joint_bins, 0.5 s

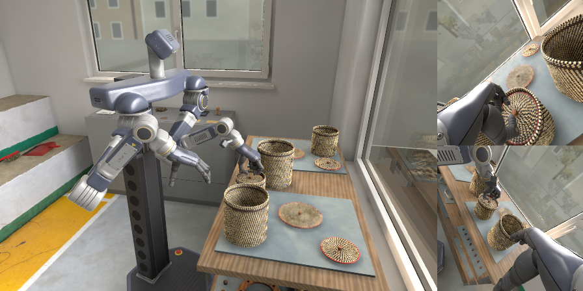R joints 82 64 -50 119 95 -99 -15, 360 -279 262, 2 3 -100, 71 70 3, 96, tips 15 -12 123, 21 106 124, 4 106 125, -13 107 122, -28 104 102. L joints -89 50 74 115 -54 -77 -1, 446 55 142, 6 -1 -100, -98 -17 -5, 11, tips 17 -28 106, 17 -65 108, 7 -44 71, -10 -40 61, -22 -40 56. Torso joints 630. Base. Camera 864 -992 752, -44 81 -39, 88 48 -1

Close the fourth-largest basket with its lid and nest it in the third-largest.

128 128 128 128 128 128 128 255 128 128 128 128 128 128 128 128 128 128 128 128 128 128 128 131 132 123 130 124 124 125 28 128 128 128 128 128 128 128 128 129 128 127 131 128 128 130 128 128 128 128
